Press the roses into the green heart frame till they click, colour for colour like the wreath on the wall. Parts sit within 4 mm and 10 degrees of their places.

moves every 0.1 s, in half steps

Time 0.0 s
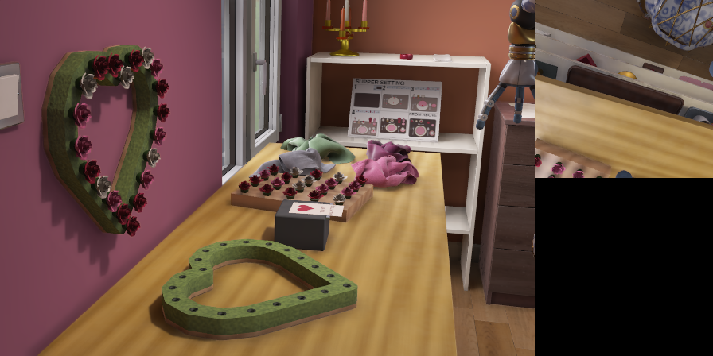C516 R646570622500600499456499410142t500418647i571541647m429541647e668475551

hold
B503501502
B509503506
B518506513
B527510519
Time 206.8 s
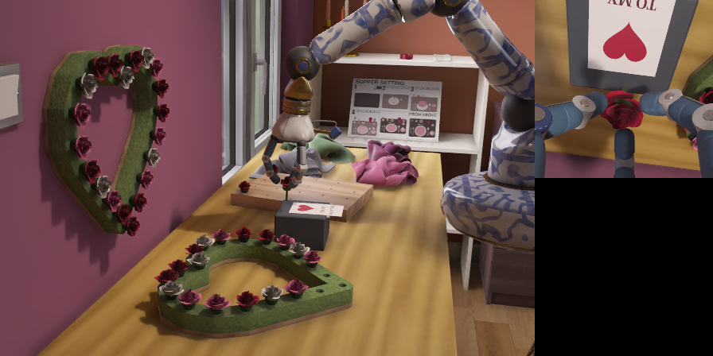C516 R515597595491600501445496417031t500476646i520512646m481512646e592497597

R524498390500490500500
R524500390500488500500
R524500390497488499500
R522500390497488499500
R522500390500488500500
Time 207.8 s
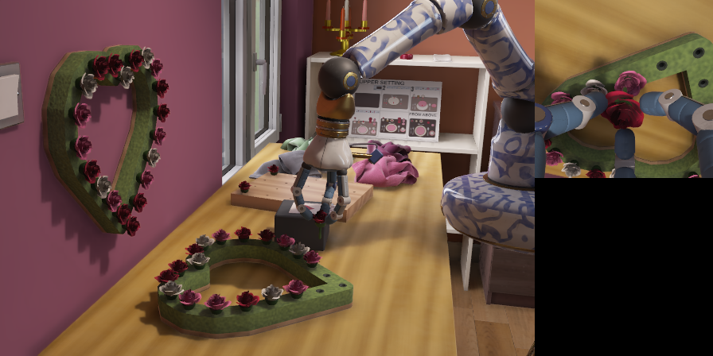C516 R527597537491600499462496407031t500476646i520512646m481512646e598503574

R516540432498492501500m505496498
R508552466
R503546489
R501532497
R501518502500500500500
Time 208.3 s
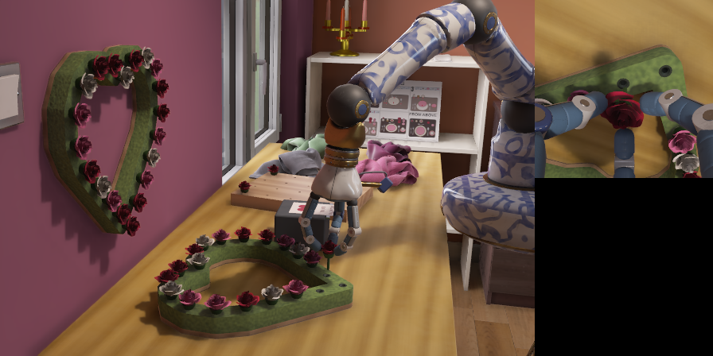C516 R530608528491600499465496406031t500476646i520512646m481512646e596510568

hold
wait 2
R500498500
hold
R500500500
R496504501
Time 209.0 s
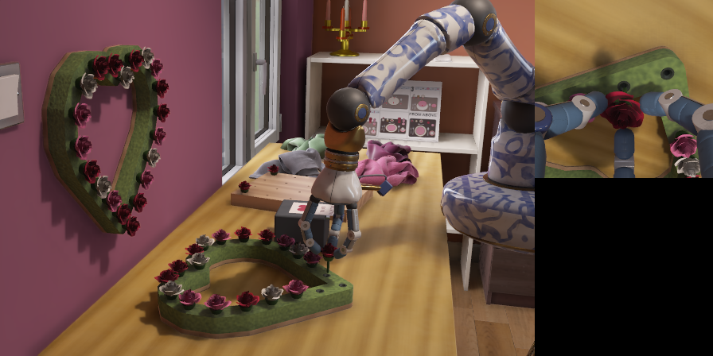C516 R529609528491600499465496406031t500476646i520512646m481512646e596510568

R496514501
R498526501
R501526502
hold
hold
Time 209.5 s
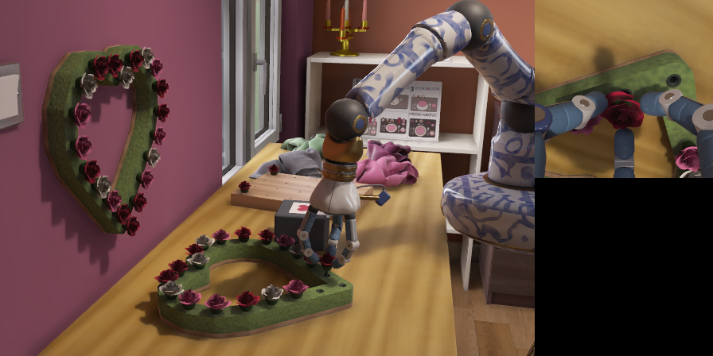C516 R529614528491600499465496406031t500476646i520512646m481512646e595512567

R500498500
hold
R500506500t500502499i497498499m502498499
R499516498t500499500i499500500m501500500
R499518498i501501500m499501500
Rt500499500i502501500m499501500
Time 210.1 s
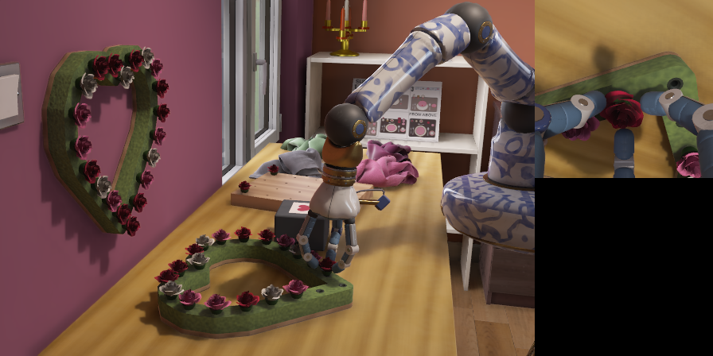C516 R529616528492600499465496406033t500475647i521512646m480512646e594514566

R500494500t500498500i502501500m498501500
R500480500
R500478500
Rt500499500m498501500
Ri501501500
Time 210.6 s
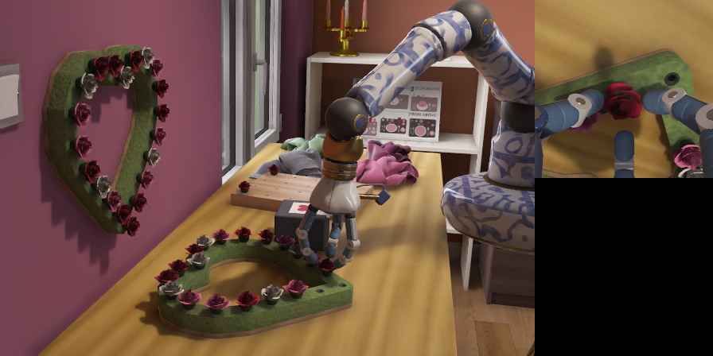C516 R529613528491600499465496406037t500473647i523513646m478513646e595512567

hold
hold
R500494500t500506500i496497500m504497500
R500488500t500511500i491494500m509494500
R501488502t500512500i491494500m510494500
R501496502t500503499i497499499m503498499
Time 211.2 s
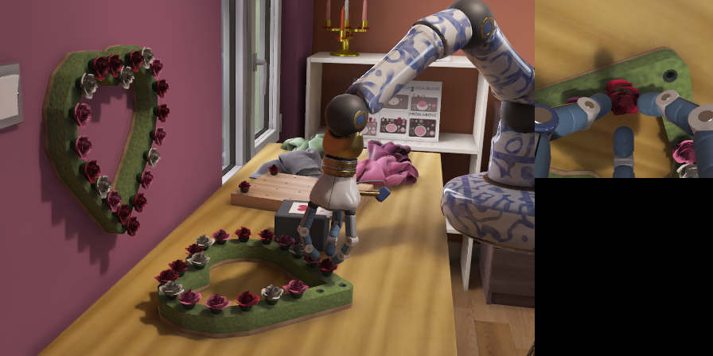C516 R529611528491600499465496406022t500482647i517510646m483510647e595512567

R500508500t500510496i488494495m512493494
R499518498t500502500i497498500m503499500
R500526500t500506498i493496497m507496497
R498532501t500502499i497498499m501499500
R496534501
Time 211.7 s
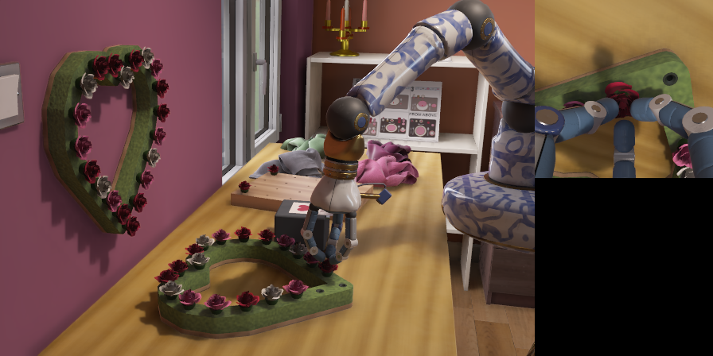C516 R529613527491600498466495406011t500486645i512508644m489507644e594512567

hold
hold
R498508501t500502500i497498500
R497484505t500497501i502501501m496502501
R497462518t500486502i511506502m487507502e514474510
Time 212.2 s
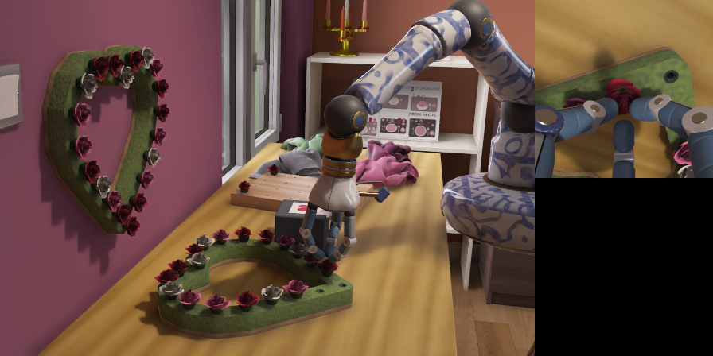C516 R528611528492600499465496406013t500485645i513508644m488507644e595512568

R497448539500504500500t500479502i518510502m481511502
R494462569500508500500i516509502m483510502
R490486595500510500500
R488498610500510500500
R489500612502510499500t500499500
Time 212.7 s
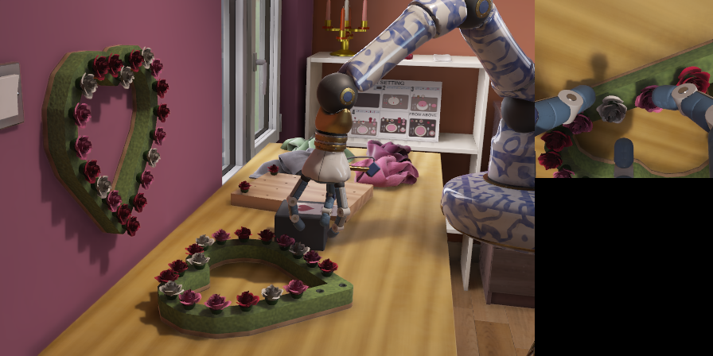C516 R526605550491600499459495409054t500465647i530517647m469518647e596502577

R489500612502512499500
R488500610500512500500
R489500612500512500500
R490500614502512499500e495488539
R489498612502510499500e495490537
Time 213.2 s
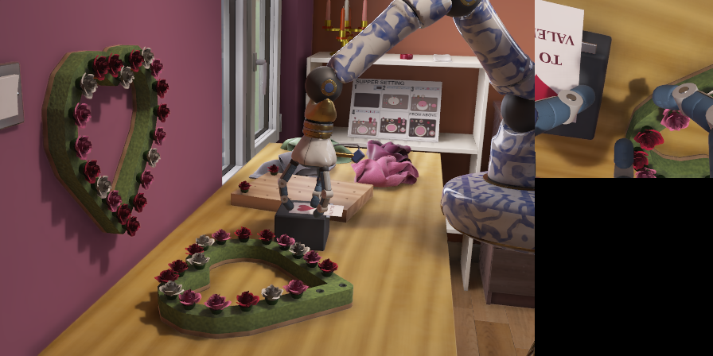C516 R524605579491600500449496414055t500465647i530518647m469518647e595497589

R489500612502510499500
R489500612500512500500
R488500610500512500500
R489500612502512499500
R488500610502510499500
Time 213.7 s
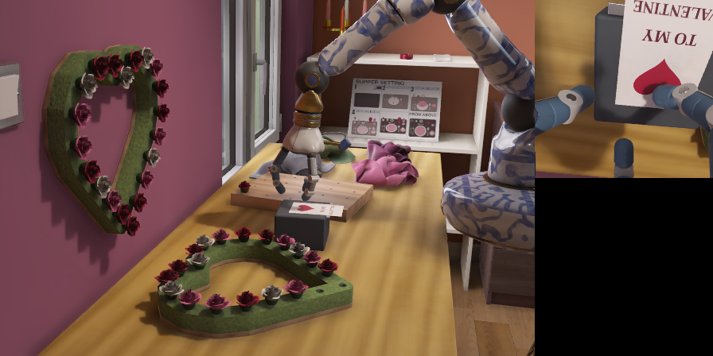C516 R521605608492600501441496419055t500465647i530518647m469518647e593496601

R489500612500512500500
R491500612500512500500
R490502614502512499500
R489502612502510499500e483518541
R489500612501510502500e482520543
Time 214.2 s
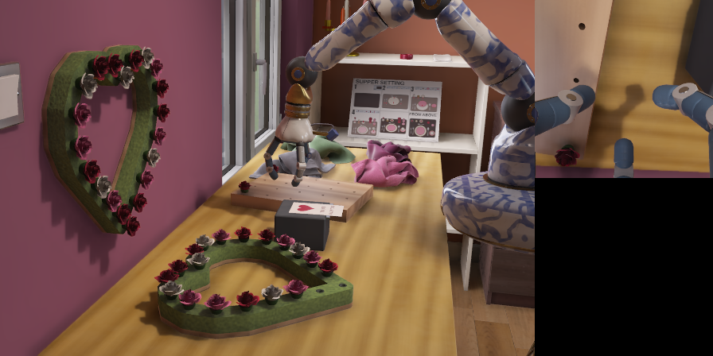C516 R517605637492600502433496426055t500465647i530518647m469518647e588499614

R491500612501512502500
R491500612500512500500
R489500612502512499500
R489500612503512501500
R489500612501512502500
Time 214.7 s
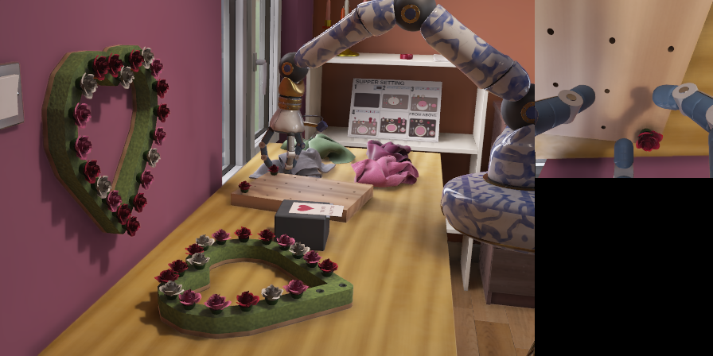C516 R515605666492600503426496433055t500465647i530518647m469518647e584506628

R489500612500510500500
R489502612500510500500
R490502610501512502500
R490502610503512501500
R491506597503510501500
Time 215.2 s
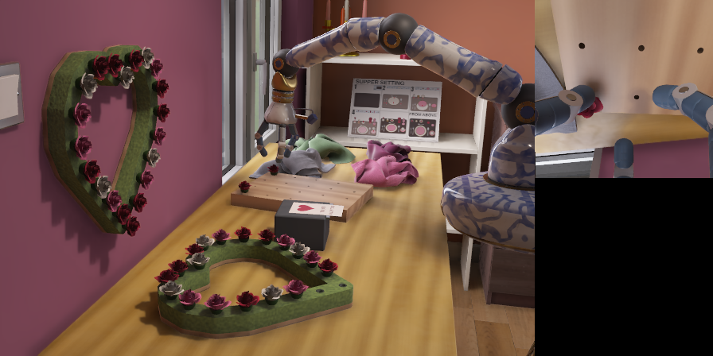C516 R512605695493600503419496441055t500465647i530518647m469518647e580521645

R490512583501508502500
R493520559501506502500
R496526533
R498518513
hold
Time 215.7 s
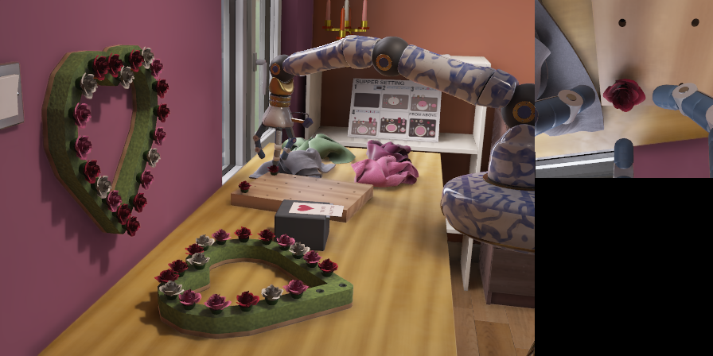C516 R510610706492600504417496444055t500465647i530518647m469518647e579535655

hold
hold
hold
R498516501t500503500i497498500m503498500
R496532499t500509500i493496500m508496500
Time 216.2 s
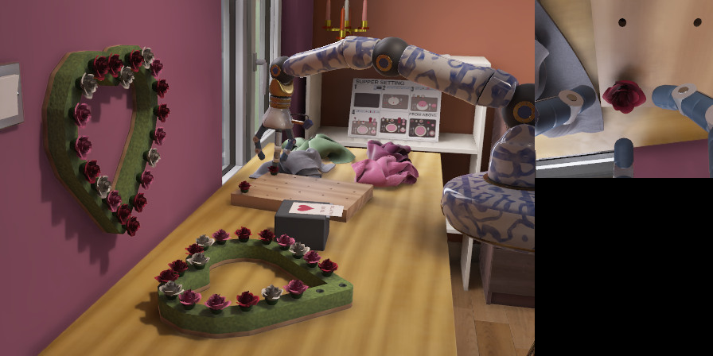C516 R510612706492600504417496444052t500466647i529517647m470517647e579535655

R498538501t500512500i490494500m511494500
R500528500t500503499i496498499m504498499
R500516500t500506498i492495497m507495497
R499512498m505497497
Rt500504499i496498499m504498499
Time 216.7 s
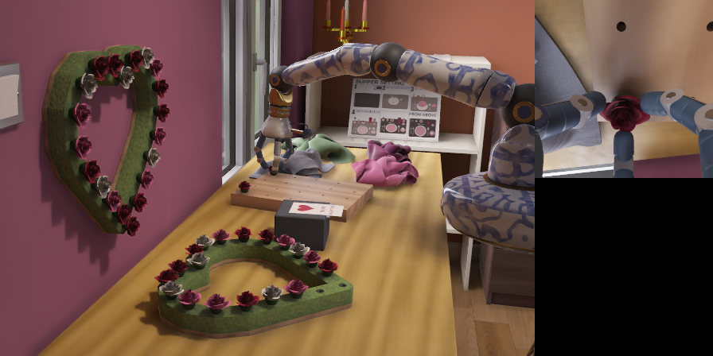C516 R510617706492600504417496444033t500475646i521512645m479512645e578538655

hold
R500500500t500504499i497498499m503498499
R500494500i496497499m504497499
R500476500
R499452498t500504499
R501428496
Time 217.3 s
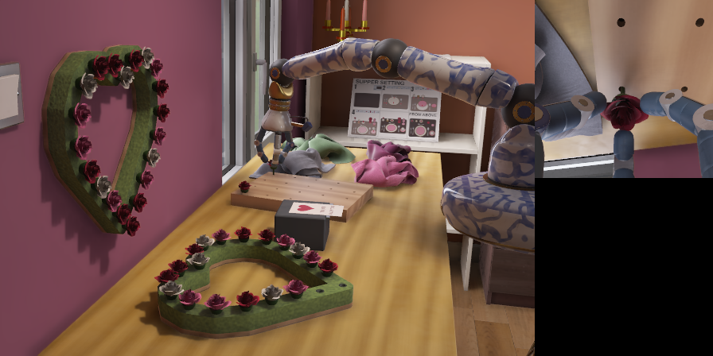C516 R510613706492600504417496444032t500475646i520512646m479512646e578536655

R500414487i496497498
R503424455e504434459
R507444420499498498500
R507468395
R509488388500496500500
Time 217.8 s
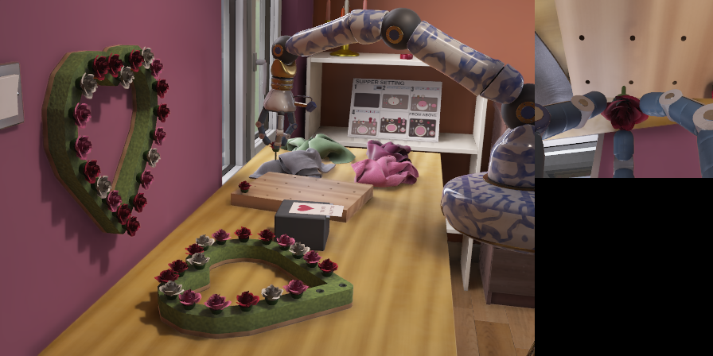C516 R511596688492600504418496443032t500475646i520512645m479512646e581518643

R509498386500496500500
R507500382499496498500
R507500382499496498500
R507500382
R510498384498496501500
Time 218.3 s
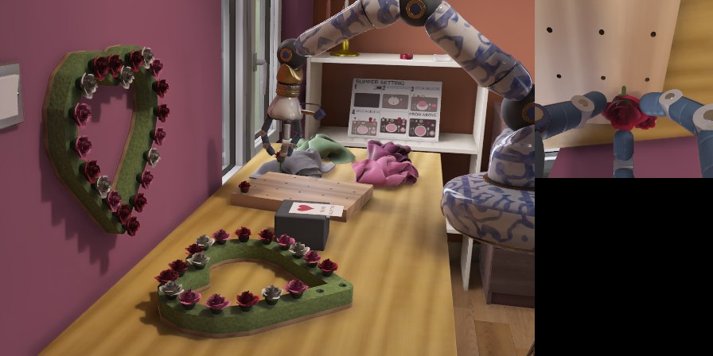C516 R513596658492600504420496440032t500475646i520512645m479512646e586504625

R508498384
R508500384499496498500e516478438
R507500382499496498500e514482439
R508500384e516484445
R510500384498496501500
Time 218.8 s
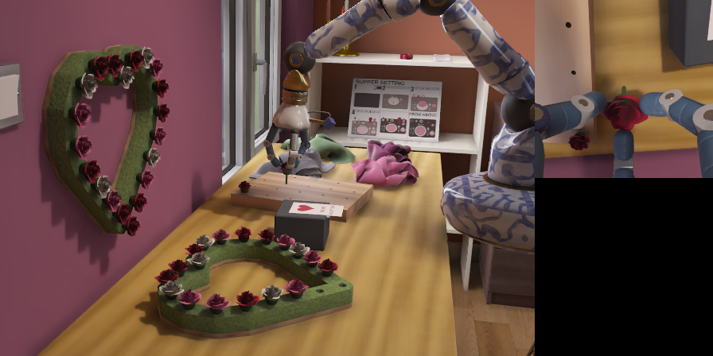C516 R516596628492600504422496438032t500475646i520512645m479512646e590497610

R507500382
R507498382499496498500
R508498384499496498500
R508500384
R508500384498496501500
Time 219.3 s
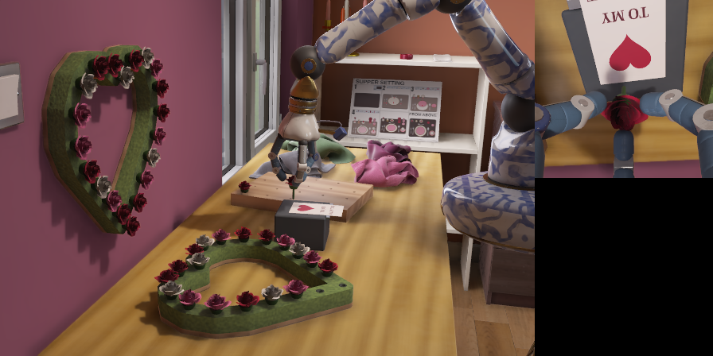C516 R518597597492600503424496435032t500475646i520512645m479512646e594496597

R508500384i497497499m505498498
R508500384498496501500
R509500382500496500500e508514445
R508500384500496500500e506518446
R510500384498496501500e505522448
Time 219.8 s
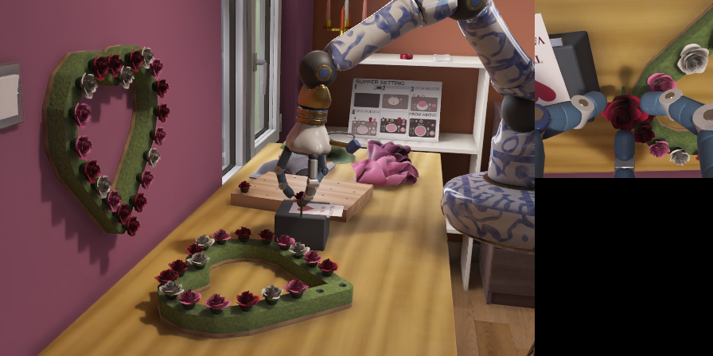C516 R520596567492600503426496433032t500475646i521512646m480512645e596499584

R508500384498496501500e502524451
R510500384500496500500
R509500382500496500500m503496499
R509500382498496501500
R508500384498496501500
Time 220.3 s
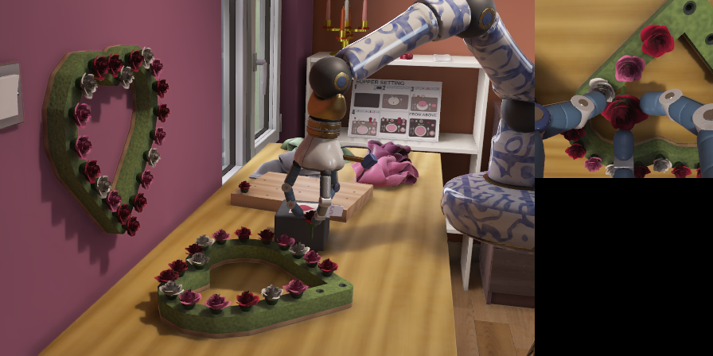C516 R523596536492600503429496430032t500475646i520512646m479512646e596507571

R508502384498496501500
R509510386498496501500
R508520397498496501500
R505538429
R503552463
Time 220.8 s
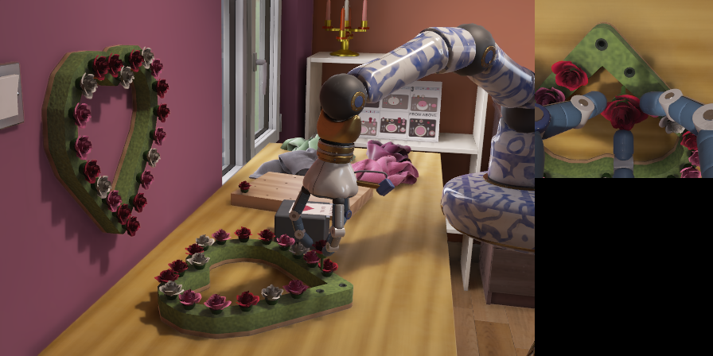C516 R525602512492600503430496428032t500475646i520512646m479511646e594523559

R502548485
R501534496
R500518500
hold
Rm504498498
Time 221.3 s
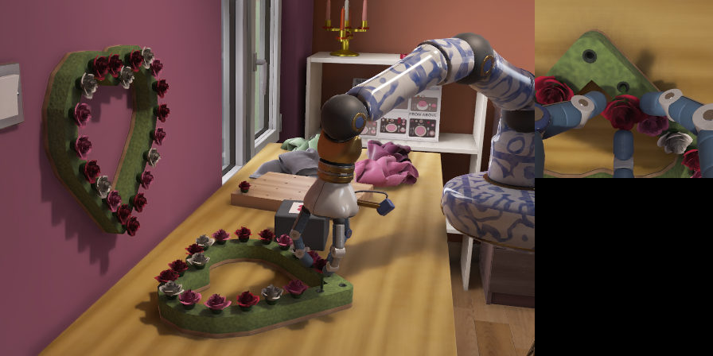C516 R525609511491600502430496428032t500475646i520512646m479511646e593527557

hold
hold
R496502501
R492508502
R492520502
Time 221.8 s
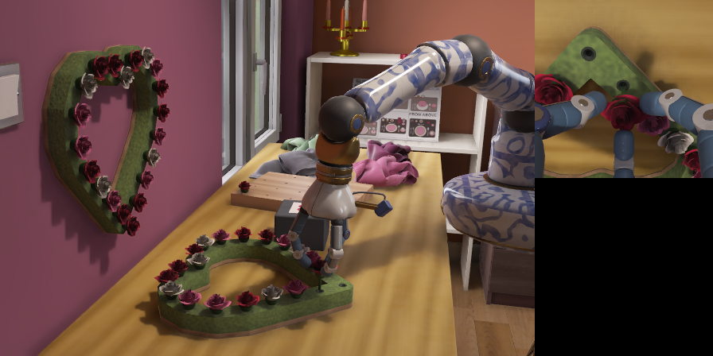C516 R524610511491600502430496428032t500475646i520512646m480512645e592528557

R498528501
R500520500
hold
hold
hold
R500510500t500502499i498498499m502498499
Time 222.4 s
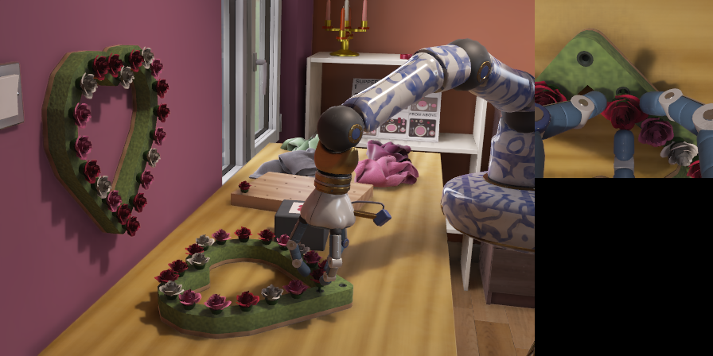C516 R524613511491600502430496428032t500475646i520512646m480512645e591530557

R500520500t500500499i499500500m500499500
Rt500499500i501501500m499501500
R500500500t500499500i502501500m498501500
R501488502t500498500i502501500m498502500
R501480502t500498500
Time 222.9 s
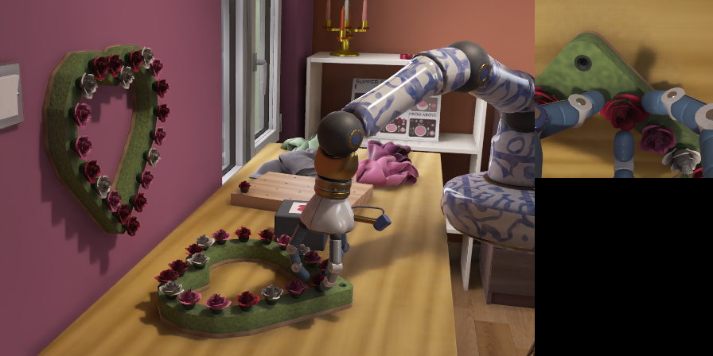C516 R524615511491600502430496428036t500473646i522513646m478513646e591530557

R503482501
Ri502501500m498501500
R500498500m498501501
Rt500499501i502501501
hold
Rm499500500
R500496500t500505500i496498500m504497500
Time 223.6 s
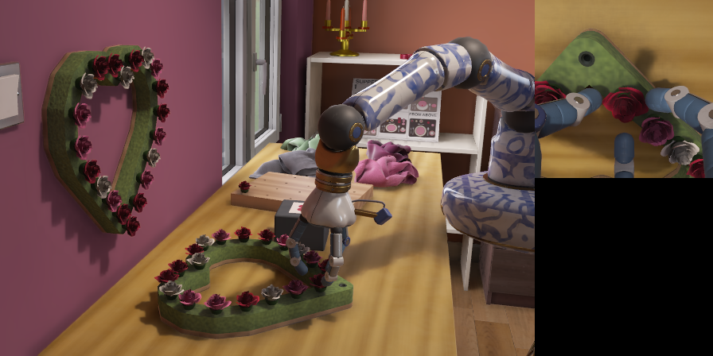C516 R524613511491600502430495428042t500471647i525514647m475515646e592529557

R500490500t500511500i491495500m509494500
R500488500t500513500i489494500m510494500
R500492500t500504499i497498499m503498499
R500502500t500507497i490495496m509495496
R500514500t500503500i497499500m502499500
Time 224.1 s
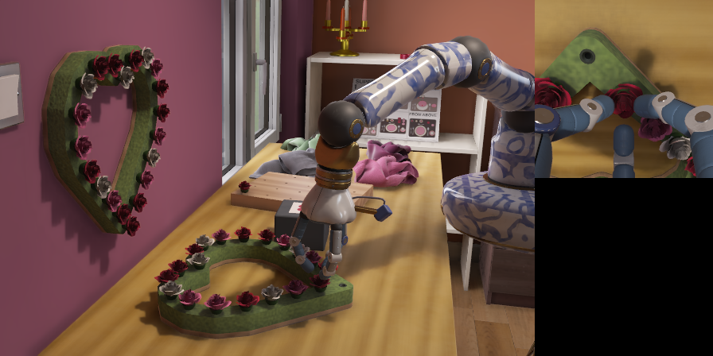C516 R524611511491600502430495428020t500482646i516509646m484509645e592529557

R500524500i497499501m502499501
R498532501t500497501i503502502m501500502
R498538501t500503498i496497498m505497497
R498538501
hold
hold
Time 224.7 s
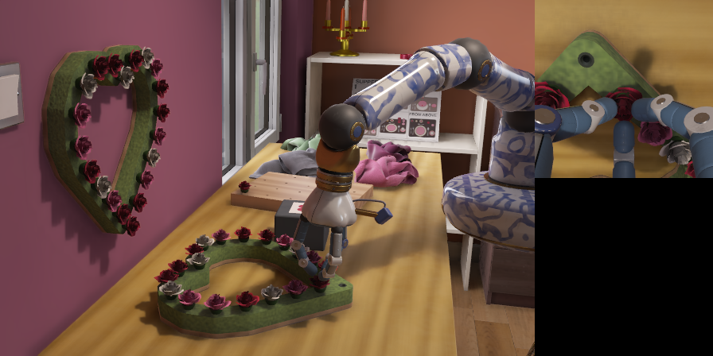C516 R524613511491600501431495428013t500485644i513509644m489507644e591530557

R498508501t500502500i497497500m502499499
R497484505t500497501i502500501m497502501
R495462518t500487502i511505502m487507502
R493448538t500480502i518510502m481511503e509458514
R485464567t500483501i516509502m483509502
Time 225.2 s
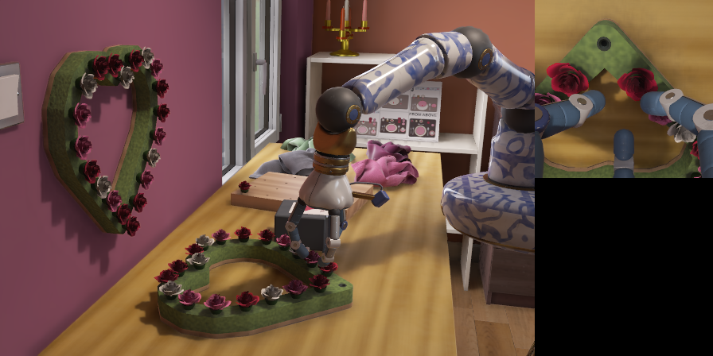C516 R523606516491600502431495428041t500470647i524514646m476514646e593524559

R479486593
R475496608
R475498608
R475500608502502499500
R476500610
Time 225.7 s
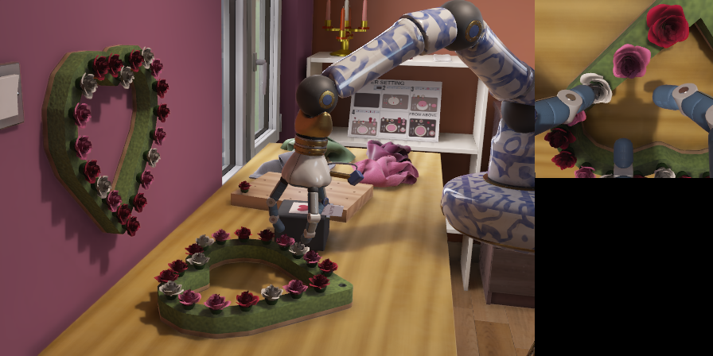C516 R516605544491600502430495429055t500465647i530518647m469517647e591513571

R476500610
R476500610
R474500611
R476500610e486490542
R476500610
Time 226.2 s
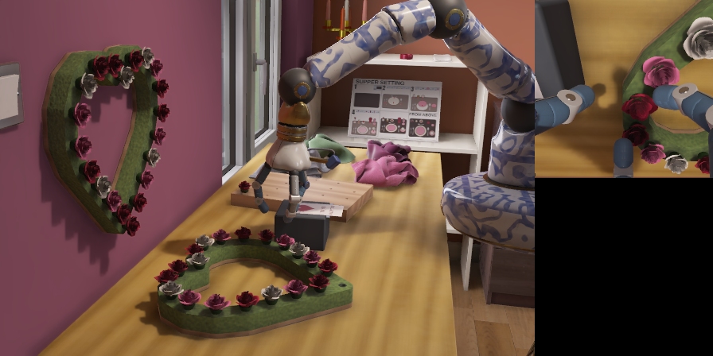C516 R510605572492600502430495429055t500465647i530518647m469517647e587508584

R475500608502502499500
R476500610
R476500610
R476500610
R476500610500502500500
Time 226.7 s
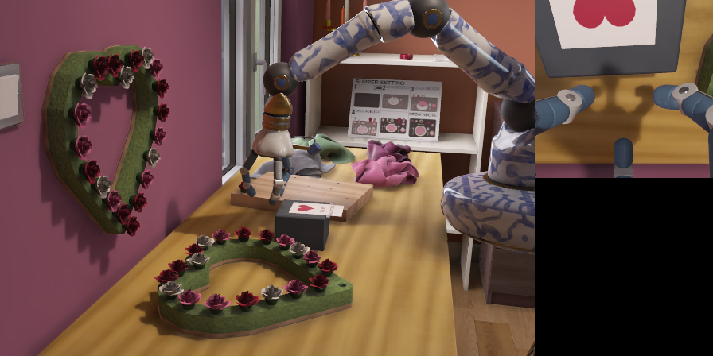C516 R503605601492600502429496429055t500465647i530518647m469517647e582508597

R476500610
R476500610
R476502610
R477502608
R475502608
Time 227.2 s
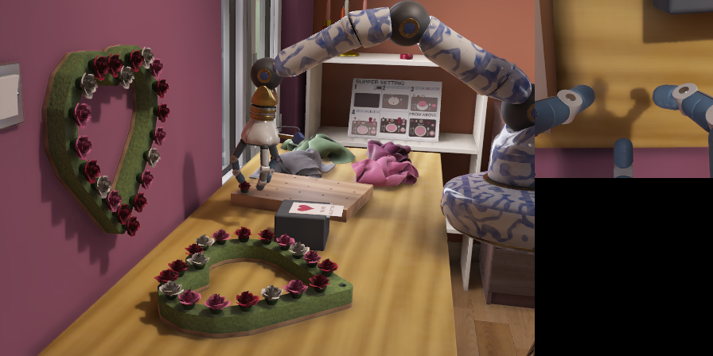C516 R497605630492600502429496430055t500465647i530518647m469517647e577513613

R475500608
R475500608501502502500
R476502606
R480506598
R481514581
